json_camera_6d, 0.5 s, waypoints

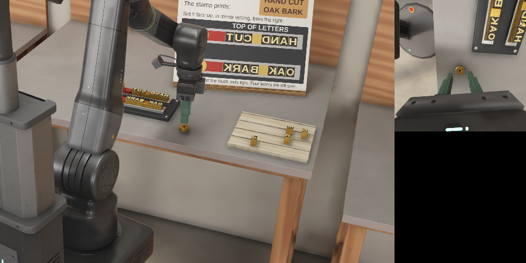R -32 -46 1814, -8 85 51, 12 -50 86, 36. Camera 1800, 7 -85 -52
{"arm": {"position": [-0.032, -0.046, 1.814], "rotation": [-0.990, -0.126, 0.060, 0.116, -0.505, 0.855], "gripper": 0.036}}

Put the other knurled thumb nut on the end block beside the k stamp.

{"arm": {"position": [-0.036, -0.018, 1.831], "rotation": [-0.989, -0.127, 0.069, 0.125, -0.510, 0.851], "gripper": 0.036}}
